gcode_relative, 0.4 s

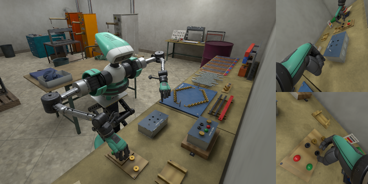R 523 -407 58, -4 -1 -100, 99 14 -4, 27, tips 15 25 124, 24 66 125, 7 67 125, -10 40 65, -21 39 59. L 473 85 129, 22 -27 -94, -57 74 -35, 0, tips 21 -44 80, 17 -48 125, 6 -44 75, -10 -40 66, -22 -39 60. Base. Camera 936 -762 721, -56 68 -48, 78 63 -1

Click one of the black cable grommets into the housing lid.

T1 G91 G1 X0.2 Y0.0 Z-8.4 A0.0 B0.0 C0.0 S28.1
T1 M100 (thumb) 0.1 -5.2 2.0
T1 M100 (index) 0.1 3.8 0.4
T1 M100 (middle) -0.3 3.4 0.6
T1 M100 (ring) 0.0 0.4 1.7
T1 M100 (little) -0.2 -0.6 1.8
